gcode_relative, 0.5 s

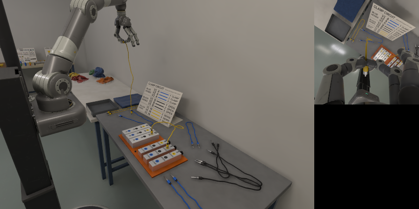R 603 366 1499, 9 6 -99, 48 -88 -1, 0, tips 0 -13 158, 30 94 176, 0 8 161, -30 94 176. Base. Camera -30 -865 1619, 56 72 -41, 80 -60 3

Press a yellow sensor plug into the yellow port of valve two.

G4 P0
